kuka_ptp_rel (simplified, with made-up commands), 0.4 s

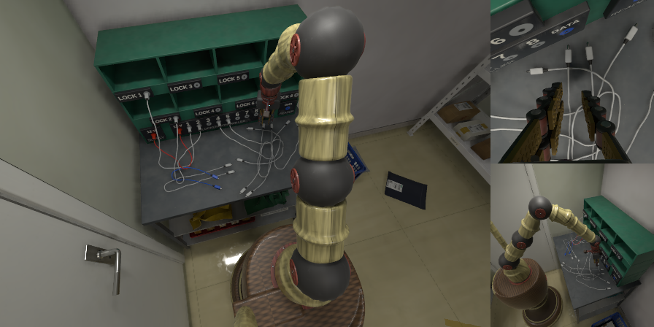R joints 7 42 -12 109 -4 32 17, 670 -93 926, 14 -6 -99, -37 -93 0, 25. Torso joints 219. Base. Camera 43 173 1694, 48 -13 -87, -26 -97 0

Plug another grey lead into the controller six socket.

PTP_REL {A1 0.07, A2 5.04, A3 0.64, A4 -5.92, A5 -1.83, A6 -1.12, A7 3.20}
GRIP(24.5)
